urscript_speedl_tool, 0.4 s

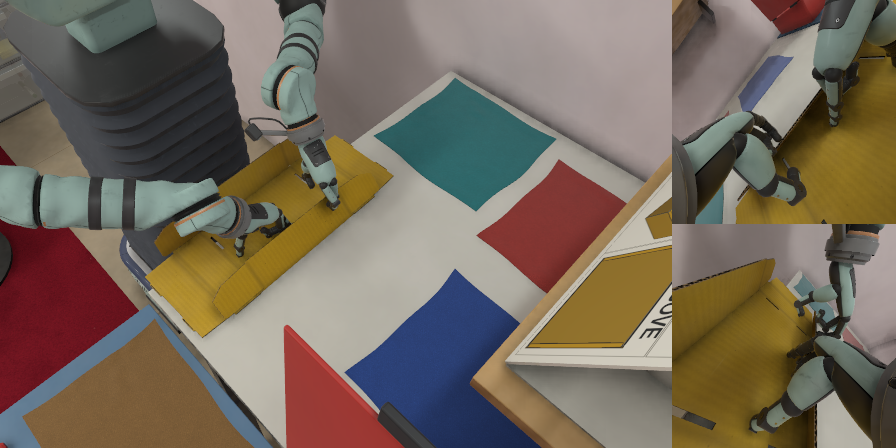R -131 770 520, -1 100 0, 82 1 57, 62, tips 13 -10 102, 13 91 103, 5 37 62. L -36 749 594, 0 100 0, -59 0 81, 27, tips 13 -12 90, 13 -66 91, 5 -37 63. Base. Camera 780, -1 81 58, 100 1 0

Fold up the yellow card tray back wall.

speedl(in_tool([0.000, 0.000, 0.000, 0.00, 0.00, 0.00]), a=5) # right
rq_move(108) # right
set_thumb([0.000, 0.000, 0.000]) # right
set_index([0.000, 0.000, 0.000]) # right
set_middle([0.000, 0.000, 0.000]) # right
speedl(in_tool([0.000, 0.000, 0.000, 0.00, 0.00, 0.00]), a=5) # left
rq_move(172) # left
set_thumb([0.000, 0.000, 0.000]) # left
set_index([0.000, 0.000, 0.000]) # left
set_middle([0.000, 0.000, 0.000]) # left
set_base([0.000, 0.000, 0.000])
